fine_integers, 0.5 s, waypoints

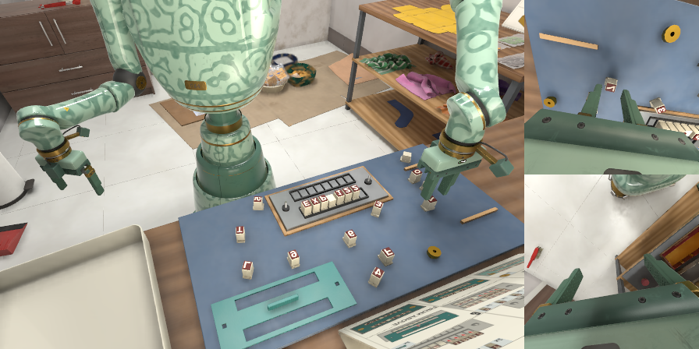R 365 -303 2, 0 0 -100, 0 100 0, 110. L 291 597 71, 0 0 -100, 50 -87 0, 35. Base. Camera 829 348 585, -70 -19 -69, -22 97 -5
36545,-30293,211,2,-31410,-3,11000,29130,59651,7077,-30335,-8159,-26,3492,0,0,0

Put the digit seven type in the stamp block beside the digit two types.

36537,-30299,221,3,-31413,-3,11000,29177,59700,3742,-30343,-8196,11,3492,0,2,2
